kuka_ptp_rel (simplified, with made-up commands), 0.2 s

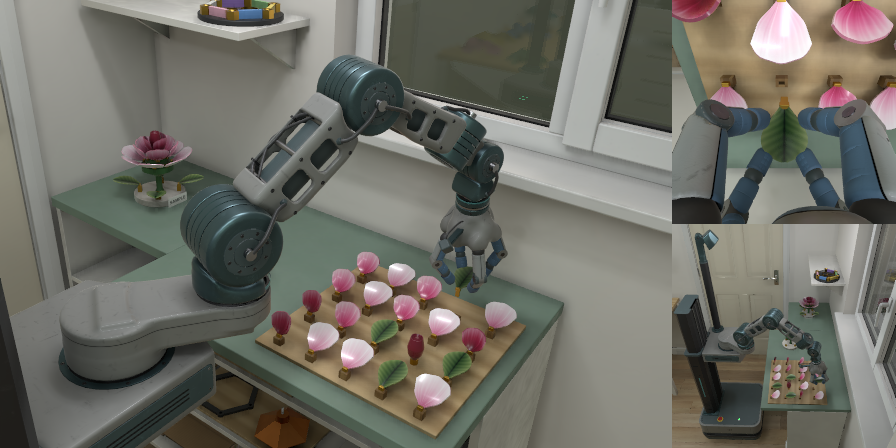R joints 34 -12 41 85 -6 43 -63, 669 -254 104, 19 1 -98, 69 71 14, 45, tips 0 -32 157, 33 0 158, 0 31 157, -31 0 157. Torso joints 578. Base. Camera -369 -664 771, 73 51 -47, 59 -81 4

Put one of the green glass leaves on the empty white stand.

PTP_REL {A1 -0.21, A2 -1.68, A3 -6.39, A4 5.30, A5 -0.44, A6 0.98, A7 -0.92}
GRIP(29.7)
